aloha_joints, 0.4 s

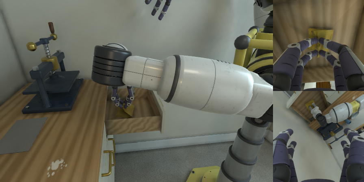R joints 159 10 -123 81 -27 60 136, 654 87 1360, 39 42 -82, -20 91 36, 202, tips 29 -117 235, 29 116 235, -29 116 235, -29 -116 235. L joints 104 34 -110 91 -79 77 -88, 753 261 755, 0 -1 -100, -79 -61 1, 0, tips 30 12 234, 29 -13 235, -29 -13 234, -29 14 234. Torso joints 483. Camera 82 948 1350, 56 -69 -46, -78 -62 -1
[1.807, 0.598, -1.920, 1.593, -1.375, 1.350, -1.543, 0.00, 0.030, 0.012, 0.234, 0.029, -0.013, 0.235, -0.029, -0.013, 0.234, -0.029, 0.014, 0.234, 2.770, 0.177, -2.139, 1.412, -0.477, 1.053, 2.379, 1.00, 0.029, -0.117, 0.235, 0.029, 0.116, 0.235, -0.029, 0.116, 0.235, -0.029, -0.116, 0.235, 0.483]

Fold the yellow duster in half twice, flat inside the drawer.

[1.769, 0.603, -1.932, 1.569, -1.411, 1.323, -1.563, 0.00, 0.030, 0.011, 0.233, 0.029, -0.010, 0.234, -0.029, -0.010, 0.233, -0.029, 0.010, 0.233, 2.770, 0.179, -2.140, 1.420, -0.479, 1.046, 2.380, 1.00, 0.029, -0.117, 0.235, 0.029, 0.116, 0.235, -0.029, 0.116, 0.235, -0.029, -0.116, 0.235, 0.486]
